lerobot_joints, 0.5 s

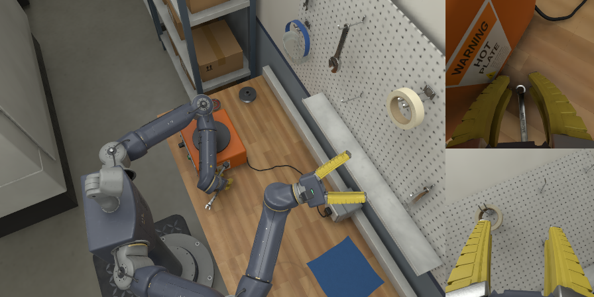R joints 122 39 -95 93 26 -72 -40, 775 -266 775, 90 -13 41, 10 -86 -50, 99. L joints 84 27 -115 129 95 -122 12, 469 169 17, 37 33 -87, 67 -75 0, 34. Camera 365 -589 1739, 7 48 -88, 96 -28 -7
{"right_j1.pos": 121.7, "right_j2.pos": 38.9, "right_j3.pos": -94.7, "right_j4.pos": 92.8, "right_j5.pos": 25.7, "right_j6.pos": -72.1, "right_j7.pos": -39.9, "right_grip.pos": 90, "left_j1.pos": 83.9, "left_j2.pos": 26.6, "left_j3.pos": -114.5, "left_j4.pos": 128.7, "left_j5.pos": 94.9, "left_j6.pos": -122.2, "left_j7.pos": 11.8, "left_grip.pos": 31}

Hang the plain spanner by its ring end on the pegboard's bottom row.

{"right_j1.pos": 121.7, "right_j2.pos": 38.9, "right_j3.pos": -94.7, "right_j4.pos": 92.7, "right_j5.pos": 25.6, "right_j6.pos": -72.0, "right_j7.pos": -39.9, "right_grip.pos": 90, "left_j1.pos": 83.0, "left_j2.pos": 26.6, "left_j3.pos": -114.7, "left_j4.pos": 128.1, "left_j5.pos": 93.6, "left_j6.pos": -122.0, "left_j7.pos": 11.5, "left_grip.pos": 29}
